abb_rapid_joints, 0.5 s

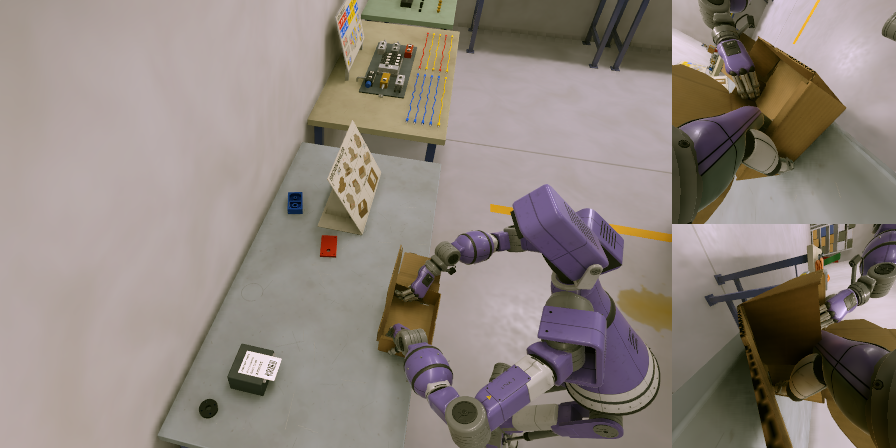R joints 63 38 -51 104 62 -42 -75, 544 -38 803, 70 14 -70, -21 98 -1, 0, tips 15 40 124, 22 53 125, 4 52 125, -13 51 121. L joints 98 62 -91 112 72 -40 -38, 497 186 807, 35 18 -92, -15 98 13, 22, tips 15 -39 125, 21 -77 125, 4 -74 126, -12 -70 122. Torso joints 386. Base. Camera 327 1020 2202, 30 -64 -71, -90 -44 2
T_ROB_R: MoveAbsJ [63.0,37.9,-51.0,103.6,61.9,-41.6,-75.2], vmax, fine, tool0;
T_ROB_R: g_MoveTo 0.0;
T_ROB_R: Set_thumb [15.2,40.0,124.2];
T_ROB_R: Set_index [21.6,53.2,125.3];
T_ROB_R: Set_middle [4.3,52.5,124.6];
T_ROB_R: Set_ring [-12.7,51.1,120.9];
T_ROB_L: MoveAbsJ [98.5,62.2,-91.1,111.6,72.2,-39.9,-37.8], vmax, fine, tool0;
T_ROB_L: g_MoveTo 21.6;
T_ROB_L: Set_thumb [14.9,-38.8,125.1];
T_ROB_L: Set_index [20.8,-76.8,125.5];
T_ROB_L: Set_middle [3.8,-74.2,125.9];
T_ROB_L: Set_ring [-12.5,-70.3,121.7];
Set_torso [386.2];
Set_base [0.0,0.0,0.0];

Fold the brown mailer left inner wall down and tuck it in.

T_ROB_R: MoveAbsJ [62.4,37.9,-51.2,103.3,61.7,-40.5,-76.1], vmax, fine, tool0;
T_ROB_R: Set_thumb [17.0,56.9,117.7];
T_ROB_R: Set_index [20.3,42.6,121.5];
T_ROB_R: Set_middle [4.5,49.2,123.1];
T_ROB_R: Set_ring [-12.4,50.3,120.7];
T_ROB_L: MoveAbsJ [95.0,65.7,-89.5,109.6,85.2,-30.1,-50.2], vmax, fine, tool0;
T_ROB_L: g_MoveTo 0.0;
T_ROB_L: Set_thumb [19.2,-73.5,106.9];
T_ROB_L: Set_index [20.1,-55.0,120.6];
T_ROB_L: Set_middle [4.0,-59.2,121.8];
T_ROB_L: Set_ring [-12.4,-62.8,119.7];
